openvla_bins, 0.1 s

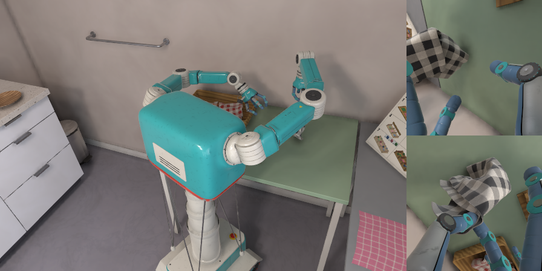R 473 -175 1508, 10 78 62, -99 1 14, 0, tips 0 -5 122, 76 0 122, 0 6 121, -75 0 122. L 303 -140 1640, 65 75 9, -76 64 8, 53, tips 0 33 123, 97 0 108, 0 -33 123, -97 0 108. Base. Camera 1095, -9 -78 -62

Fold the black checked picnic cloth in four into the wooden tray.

127 127 127 127 124 125 0 128 128 128 128 128 128 128 128 128 128 128 128 128 127 127 124 125 127 108 128 128 128 128 128 128 128 128 128 128 128 128 128 128 128
